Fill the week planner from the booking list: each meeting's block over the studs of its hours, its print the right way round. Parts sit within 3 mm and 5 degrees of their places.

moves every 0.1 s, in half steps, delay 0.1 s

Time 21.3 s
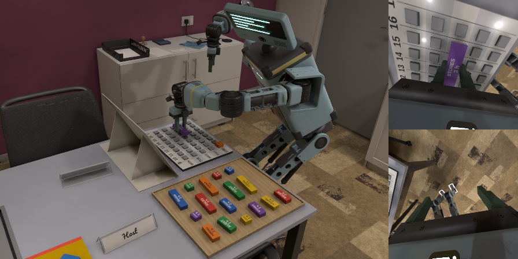C530 R531687750500600500516500599110e579613807 L490730642500600500582500557030e545668589

L500518500
L499516498
L500516500
hold
L500504500
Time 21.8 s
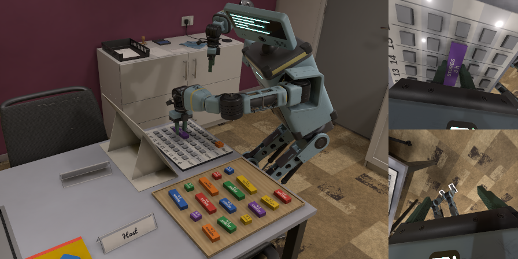C530 R531687750500600500516500599110e579613807 L490735642500600500583500556030e545670589

hold
hold
L500500500
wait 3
L500500500500500500510
L500500500500500500507
hold
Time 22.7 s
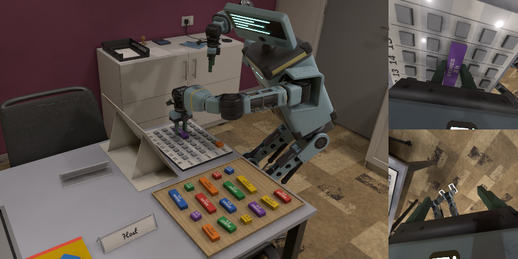C530 R531687750500600500516500599110e579613807 L490735642500600500583500556038e545670589

hold
L500494500
L500476500
L506462492
L525460473
L543468452500498500511
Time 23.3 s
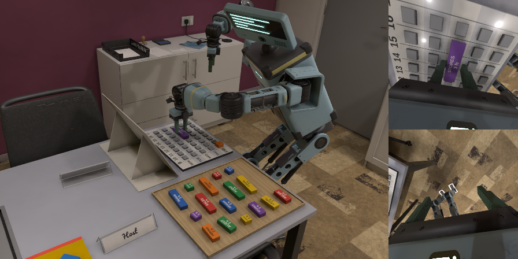C530 R531687750500600500516500599110e579613807 L492729641500600500583500556037e546667584

L559480433
L571492423e555488410
L577498418e565488410
L577500418
L575500419
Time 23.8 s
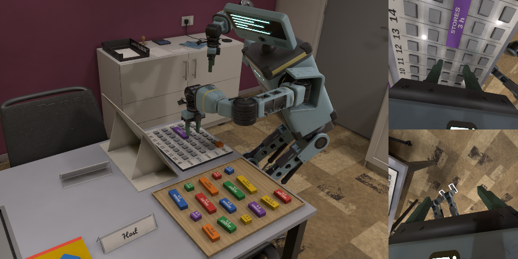C530 R531687750500600500516500599110e579613807 L507726623499600500582501557048e558665565

L575500419
L575500419
L575500419e592494441
L575500419e599490446
L575500419
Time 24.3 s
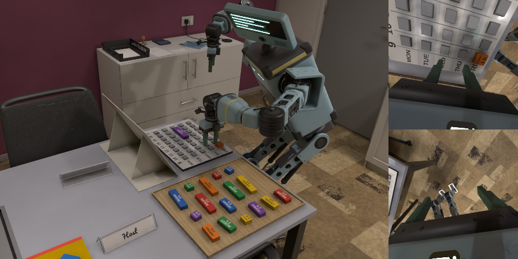C530 R531687750500600500516500599110e578612807 L530726599499600500582501557048e588663543

L577502420500498497500
L577500418
L575500419
L575500419
L575498419
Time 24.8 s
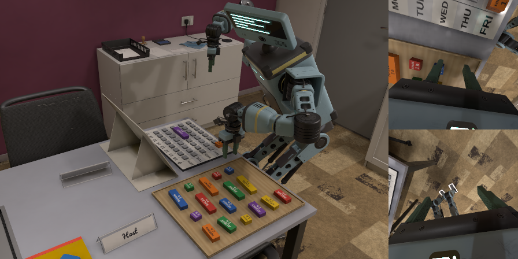C530 R531687750500600500516500599110e578613807 L549726578500600500582500558048e613663536

L575498419
L575500419500498500500
L575500419e605498520
L575500419e597504527
L575500419
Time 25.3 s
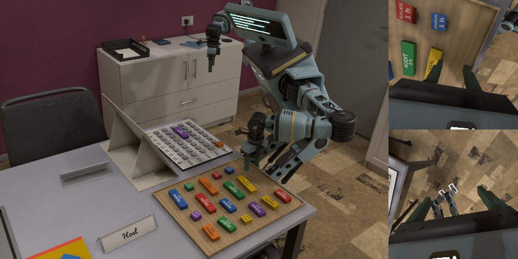C530 R531687750500600500516500599110e579613807 L570726556500600501581500558048e645662538

L575500419
L574502420
L568502425499498498500e552500529
L558508436e539502524
L544518454e524502516
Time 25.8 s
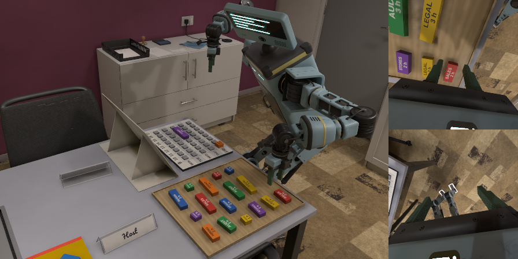C530 R531687750500600500516500599110e579613807 L592726532500600501581500559048e667661548

L529522469
L514514485
hold
hold
L496516498500508500500
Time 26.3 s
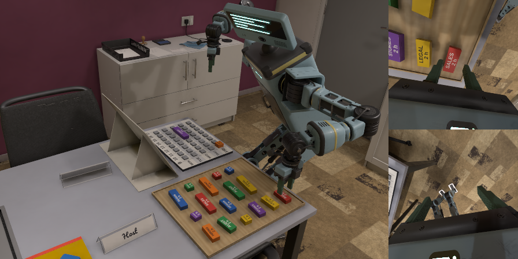C530 R531687750500600500516500599110e579613807 L597730527500600500581500559048e669661550

L492532497500514500500
L493534495500512500500
L496528498
R500500500 L500516500
hold
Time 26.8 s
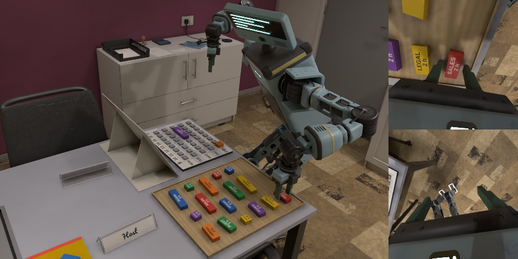C530 R531687750500600500516500599110e579613807 L596737526500600500585500553048e667661548

hold
L500500500500500500472
hold
hold
hold
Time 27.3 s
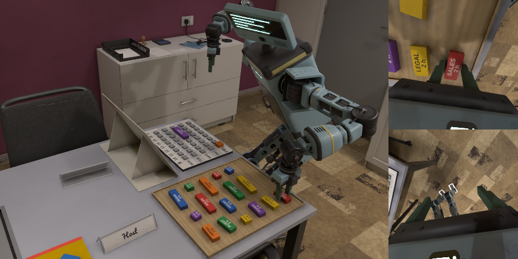C530 R531687750500600500516500599110e578613807 L596737526500600500585500553030e667661548

L500496500
L500480500
L497464503e507504505
L482452513500498500500
L464450523
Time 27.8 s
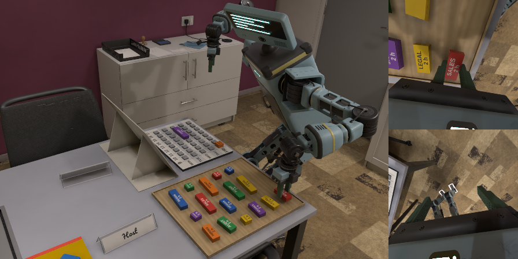C530 R531687750500600500516500599110e579613807 L596733526500600500585500553030e668661548

L439466537
L420484551
L412494558500498500500
L412498558
L411500559
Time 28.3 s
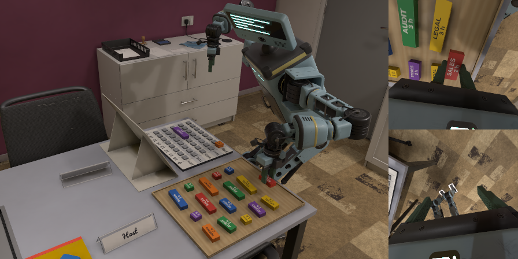C530 R531687750500600500516500599110e579613807 L579725537500600500584500554030e655661542

L411502559
L411502556
L411500556
L412500558498498501500e400502491
L412500558e397494500
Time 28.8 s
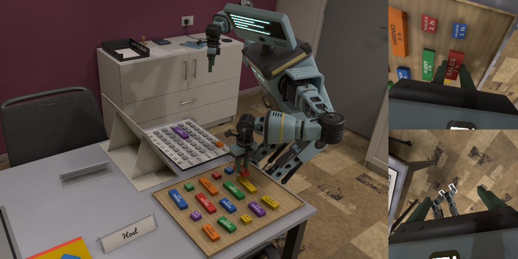C530 R531687750500600500516500599110e579613807 L554725553501600500584499554030e628663535

L411500559e396500508
L412502558501500502500e401504514
L412502558501498502500e402504521
L411498559e399502530
L412500558e405502534
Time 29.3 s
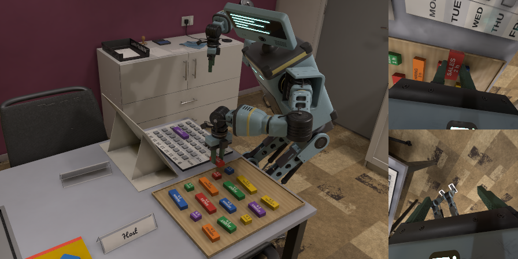C530 R531687750500600500516500599110e578612807 L527725571500600500583500556030e594663540

L412500558e405500543
L412500558
L414502556500498500500
L423506551
L433510545
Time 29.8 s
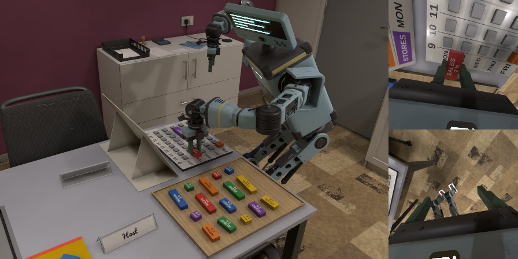C530 R531687750500600500516500599110e578613807 L505725585501600500583499556030e574664551

L454518529
L473522515
L487514506
hold
hold
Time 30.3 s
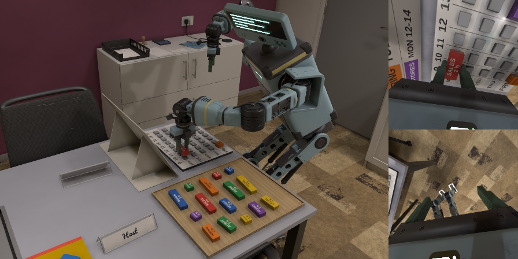C530 R531687750500600500516500599110e578613807 L494729593501600500582500557030e563667560

hold
L503510500500498500500
L504520499
L504522499
L502518499e500502500
